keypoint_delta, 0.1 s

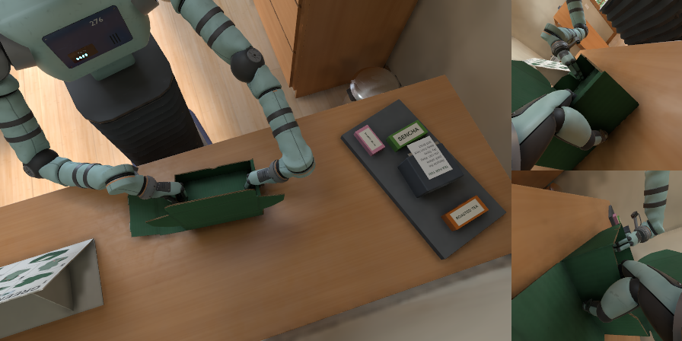R -255 963 255, 18 94 -30, 97 -12 23, 0, tips 13 27 103, 18 38 104, 5 34 103. L -30 964 307, -12 99 -3, 97 12 21, 4, tips 9 -30 104, 16 -46 105, 3 -47 104. Base. Camera 983, -3 94 34, 100 3 0

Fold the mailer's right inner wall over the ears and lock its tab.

R499513503501499498501499498t502516495i497488494m499498499 L500501500496499499504500501t503485495i501512495m500505498 B500500500
